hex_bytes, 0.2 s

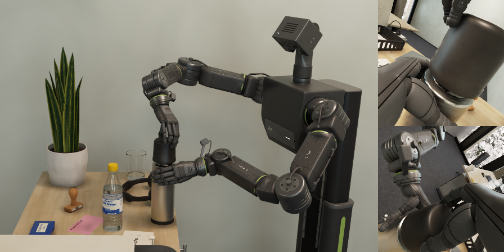R -48 566 1804, -10 99 -8, 60 -1 -80, 66, tips 12 -1 105, 17 77 106, 3 80 105, -11 76 102, -23 76 91. L -61 670 1800, -80 34 49, 54 6 84, 81, tips 13 18 100, 17 -96 100, 3 -96 102, -11 -97 98, -23 -91 84. Camera 851, 1 27 96, 100 -4 0

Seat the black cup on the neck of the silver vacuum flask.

7FD80B7FE8447F8A005CF8008008008008008008008008008008008008008008008008008008008008000008008008007FF82A82280082C81B80181F81B80282B818
